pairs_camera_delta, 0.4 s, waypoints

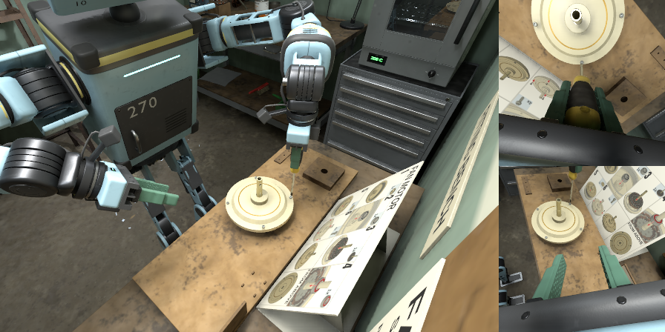R -163 55 531, 74 25 62, 57 27 -78, 46. L 118 -19 695, 3 72 69, 23 -68 70, 31. Base. Camera 694, -2 -72 -69

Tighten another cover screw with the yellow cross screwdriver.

R: position x=+0 y=+0 z=+0 rotation rx=-0.1 ry=+0.3 rz=+0.1 | L: position x=+0 y=+1 z=-1 rotation rx=-1.3 ry=-38.0 rz=-36.2 grip=-31 | base forward=+0 left=+0 turn_left=+0.0
